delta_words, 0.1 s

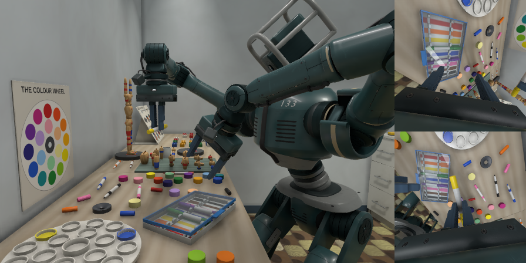R -118 85 768, 0 100 1, -97 0 22, 11. L 12 171 663, -42 81 40, -64 -58 50, 74. Base. Camera 331, 0 13 99, 100 -1 0

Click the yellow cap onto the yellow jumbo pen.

R right 60 down 7 away 20 ccw 1 close 11 L left 32 down 23 away 6 tipnear 13 cw 18 tipleft 1 open 6 B500500500
